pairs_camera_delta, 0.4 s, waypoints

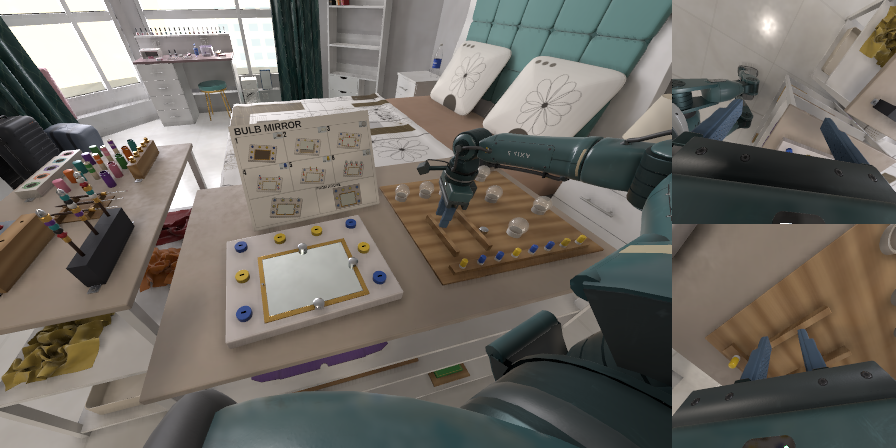R 288 -19 688, -2 73 68, 13 -68 73, 39. L -413 165 186, 0 74 67, -50 -58 64, 110. Base. Head -26 42. Camera 1333, 0 -74 -67

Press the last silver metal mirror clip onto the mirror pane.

R: position x=+159 y=-15 z=+25 rotation rx=+0.5 ry=-7.9 rz=-8.3 | L: position x=+0 y=+0 z=+0 rotation rx=+0.1 ry=+0.0 rz=+0.0 | base forward=+0 left=+0 turn_left=+0.0
